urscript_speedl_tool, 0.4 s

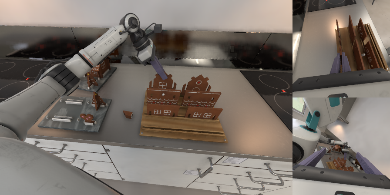R 286 41 -36, -68 7 73, 67 -35 66, 128. L 86 332 485, 57 82 -5, -9 0 -100, 7. Base. Head 25 44. Camera 455, 0 70 71, 100 0 0

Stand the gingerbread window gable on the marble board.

speedl(in_tool([0.000, 0.000, 0.000, 0.00, 0.00, 0.00]), a=5) # right
rq_move(0) # right
speedl(in_tool([-0.020, 0.017, -0.095, 0.00, 0.00, 0.00]), a=5) # left
rq_move(239) # left
set_base([0.000, 0.000, 0.000])
set_head([0.00, 0.00])
